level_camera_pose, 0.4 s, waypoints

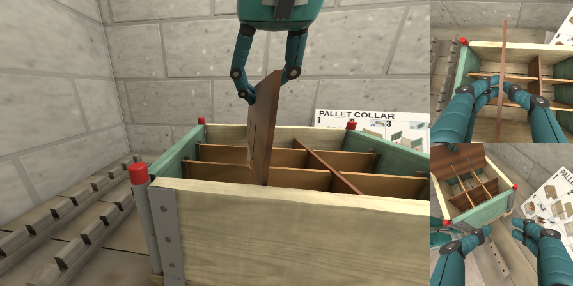R 454 -23 183, -52 74 42, 62 0 78, 34, tips 0 -26 145, 12 25 147, -12 25 147. L 71 3 258, 1 86 50, 99 5 -12, 0, tips 0 9 145, 12 -8 146, -12 -8 146. Base. Head 3 20. Camera 1076, 0 34 94, 100 0 0
R614494296448574542562500578034t500500500i500500500m500500500 L518501314501586550599505488000t500500500i500500500m500500500 B500500500 E500500

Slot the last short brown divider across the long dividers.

Rt500499501 L518519312503584554599505488000t500470480i500526485m500524486 E499500
